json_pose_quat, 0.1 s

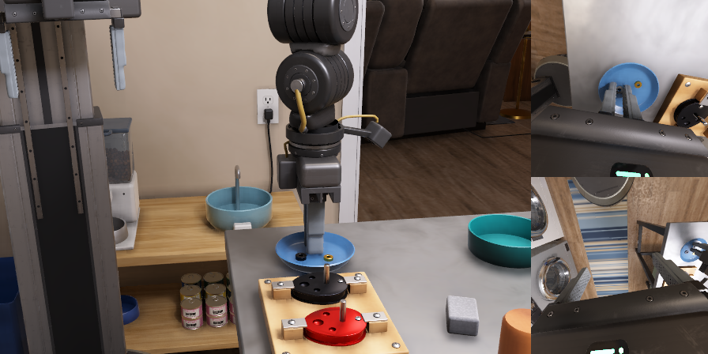R 454 41 223, 1 0 -100, 0 100 0, 110. L 550 318 17, 0 0 -100, 97 -24 0, 13. Camera 1231 35 372, -89 29 -34, 31 95 -1
{"right": {"position": [0.454, 0.041, 0.223], "rotation": [0.003, -0.001, 1.000, 0.000], "gripper": 0.110}, "left": {"position": [0.550, 0.318, 0.017], "rotation": [0.000, -0.787, -0.617, -0.002], "gripper": 0.013}}

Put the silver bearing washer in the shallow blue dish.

{"right": {"rotation": [0.002, -0.001, 1.000, 0.000]}, "left": {"position": [0.550, 0.318, 0.016], "gripper": 0.000}}
